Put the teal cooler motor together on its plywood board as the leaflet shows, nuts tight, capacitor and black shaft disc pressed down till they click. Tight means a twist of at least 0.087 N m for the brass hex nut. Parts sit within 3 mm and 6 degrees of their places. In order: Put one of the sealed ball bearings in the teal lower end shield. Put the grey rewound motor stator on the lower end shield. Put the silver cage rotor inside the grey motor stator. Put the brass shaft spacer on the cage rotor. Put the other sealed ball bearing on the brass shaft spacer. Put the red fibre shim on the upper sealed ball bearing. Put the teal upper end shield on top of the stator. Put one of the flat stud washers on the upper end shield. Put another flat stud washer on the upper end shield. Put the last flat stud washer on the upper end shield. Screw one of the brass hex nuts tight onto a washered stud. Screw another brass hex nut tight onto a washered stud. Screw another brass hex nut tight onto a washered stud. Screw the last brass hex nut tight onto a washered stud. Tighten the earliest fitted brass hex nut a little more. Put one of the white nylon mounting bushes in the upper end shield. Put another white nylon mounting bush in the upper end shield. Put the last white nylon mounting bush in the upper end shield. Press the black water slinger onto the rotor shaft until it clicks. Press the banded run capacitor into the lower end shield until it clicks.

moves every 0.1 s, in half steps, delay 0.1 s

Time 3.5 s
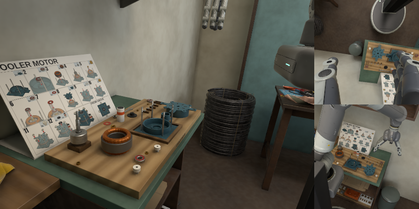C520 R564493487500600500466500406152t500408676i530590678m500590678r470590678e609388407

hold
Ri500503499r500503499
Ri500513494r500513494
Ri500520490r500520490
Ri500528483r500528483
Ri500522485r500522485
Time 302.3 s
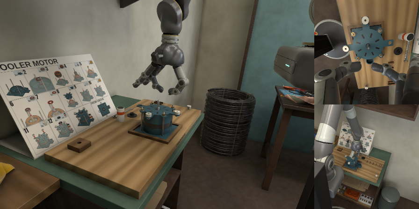C520 R514557435499600500420499560024t500475658i530622660m500522660r470622659e555403401

R563522598502504499500
R563526598502504499500e510522562
R562532593500504500500e510528566
R559536593500504500500e514530571
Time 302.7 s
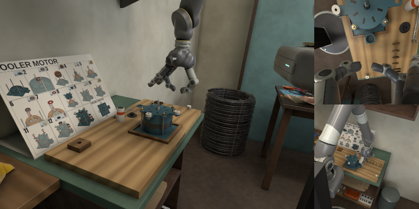C520 R528562457500600500421500562024t500475658i530622660m500522660r470622659e558407416

R560540590
R555544584503502500500
R547548570503504500500
R536546553
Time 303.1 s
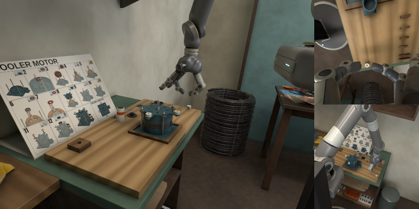C520 R541570476500600500423500564024t500475658i530622660m500522660r470622659e562415432

R520536532
R508524514
R502512503
hold
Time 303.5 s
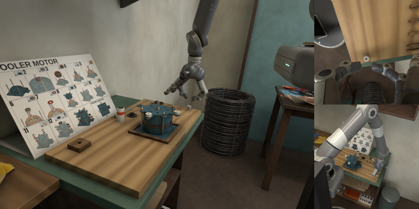C520 R546579484500600500424500564023t500475658i530622660m500522660r470622659e563422441

hold
hold
R500512497
R500526497
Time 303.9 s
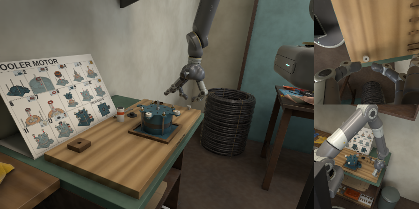C520 R546579485500600500424499564024t500475658i530622660m500522660r470622659e563423441

R500534500497502500500
R501532502
R500522500500500500500
R499512498
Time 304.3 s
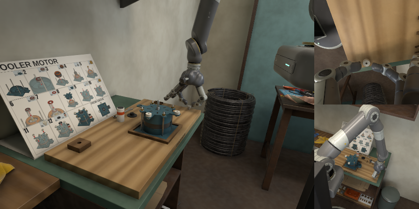C520 R547586484500600499424501565024t500475658i530622660m500522660r470622659e562428445

hold
hold
hold
R500500500t500505500i500503497m500495500r500503497
hold
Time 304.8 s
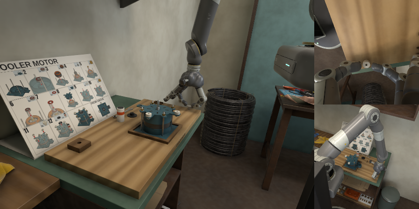C520 R547587484500600499424500565024t500475658i530622660m500522660r470622659e561429445

Rt500505500m500495500
Rt500504500m500495500r500503497
Rt500503500m500495500
Rt500500499m500495500
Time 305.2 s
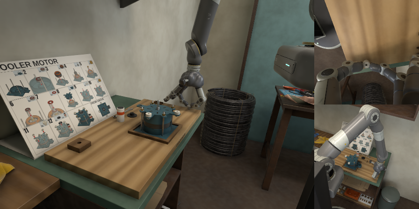C520 R547587484500600499424500565013t500480658i530621661m500516660r470621660e561429445

Ri500503497m500497498r500503497
Rt500502498i500499500m500496497r500499500
R500496500t500503498i500496503r500496503
R500488500t500504498i500495504m500496498r500495504
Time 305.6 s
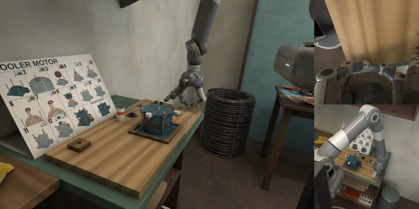C520 R547587484500600499424500565011t500480658i530619662m500514660r470619662e561429445

R494472495i500497502r500497502
R483456483i500499501r500499501
R463444465
R439442445500502500500
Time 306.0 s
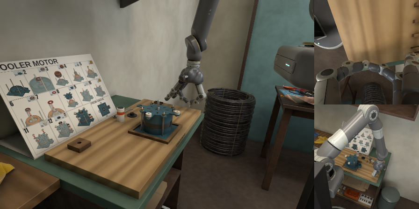C520 R545581483500600500424500565011t500480658i530610669m500514660r470610669e562424441

R422446433500504500500
R414452424i500499500r500499500
R411460421499502498500
R411466421
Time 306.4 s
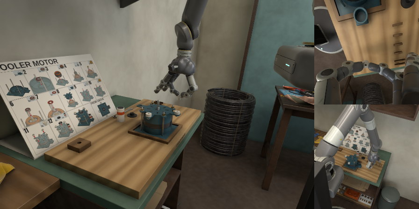C520 R529569469499600500425499566011t500480658i530611668m500514660r470611668e555415426

R409470420500502500500
R409474420500504500500
R409478420
R411482421
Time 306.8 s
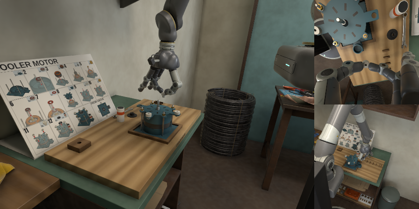C520 R509563451500600500427500568011t500480658i530605672m500514660r470604672e548412410

R420486429
R435492443500502500500
R457502460
R479512481498500501500
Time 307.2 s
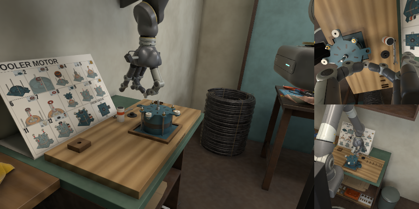C520 R492559436500600500428500569011t500480658i530604672m500514660r470604673e541414398

R492512496
R498506501
hold
hold
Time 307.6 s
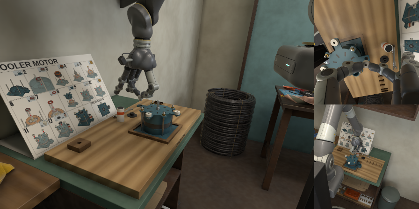C520 R489562433500600500428500569011t500480658i530604673m500514660r470604673e539415397

hold
R501510502501500502500
R501520502
R500526500
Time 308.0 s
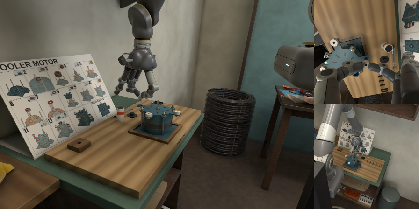C520 R489562433499600500428500569011t500480658i530604673m500514660r470604673e539416398

R498524501
R498520501
R500516500
hold
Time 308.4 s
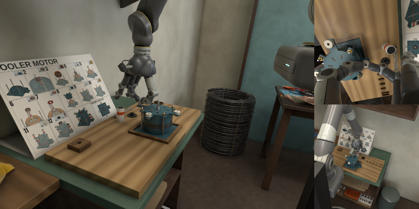C520 R489568433499600500428500569011t500480658i530604673m500514660r470604673e537419399

R500502500
hold
hold
Rt500502499i500503498m500498499r500503498
Rt500501500i500501500m500499500r500501500
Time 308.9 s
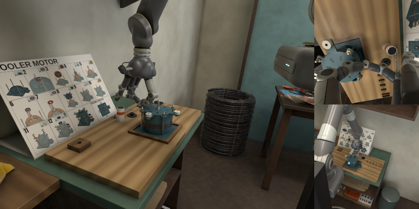C520 R489569433499600500428499569011t500480658i530604673m500514660r470604673e536420399

Rt500498500m500502500
Rt500497500m500503500
Rt500495500i500502499m500506500r500502499
Rt500497500i500510493m500506500r500511493
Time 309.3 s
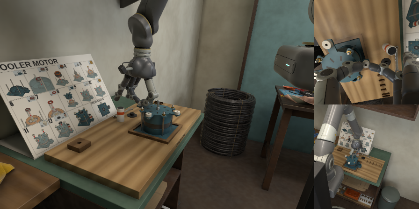C520 R489569433499600500428499569013t500479658i530605672m500516660r470605672e536420399

Ri500512492r500512492
hold
Ri500509493r500508493
Ri500505496r500505496
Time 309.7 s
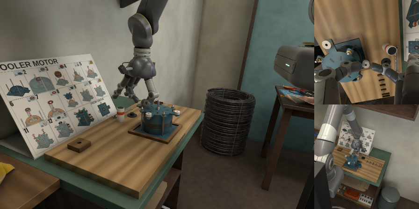C520 R489569433499600500428499569022t500476658i530615665m500521660r470615665e536419399

R501494502500502500500i500505496
R499486506500504500500i500505495r500505496
R491482521500514500500i500505496r500505496
R480484548500532500500i500505496r500505495
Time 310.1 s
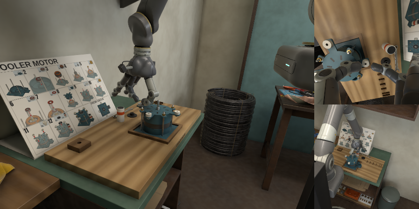C520 R489567434499600500429499570022t500476658i530621661m500522660r470620662e537419399

R472498571500554500500r500504496
R467518588499574498500i500503497r500504496
R468542579499578498500r500503497
R477564558500570500500
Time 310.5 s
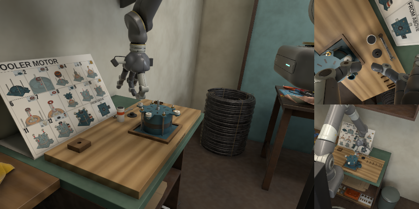C520 R483567448500600500461500592022t500476658i530624657m500522660r470621661e532426402

R489564533501554502500
R497548512502534503500r500503497
R500528503502516503500
R500512500r500503497
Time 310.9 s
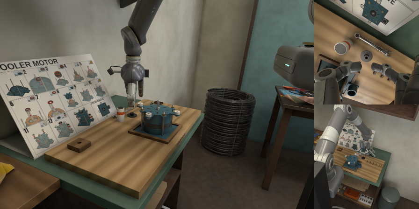C520 R480580457500600500502500600022t500476658i530625657m500522660r470619662e525439405

Rr500503497
Rr500506494
hold
R502506499e495506493
